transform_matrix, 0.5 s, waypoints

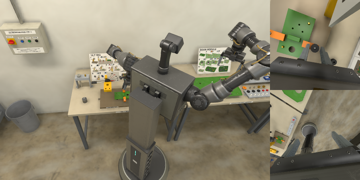R 410 -285 651, 0 0 -100, 0 -100 0, 110. L 260 506 73, -27 21 -94, 62 78 0, 36. Base. Camera -694 -362 1341, 56 42 -71, 63 -78 3
right matrix: 1.000 0.000 0.000 0.410 0.000 -1.000 0.002 -0.285 0.000 -0.002 -1.000 0.651; gripper: 0.110
left matrix: -0.735 0.623 -0.269 0.260 0.586 0.782 0.212 0.506 0.342 -0.002 -0.940 0.073; gripper: 0.036
base: 0.000 0.000 0.000

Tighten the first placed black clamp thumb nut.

right matrix: 1.000 0.000 0.001 0.409 0.000 -1.000 0.003 -0.285 0.001 -0.003 -1.000 0.652
left matrix: -0.832 -0.465 -0.304 0.258 -0.437 0.886 -0.158 0.508 0.342 0.001 -0.940 0.073
base: 0.001 0.000 0.000
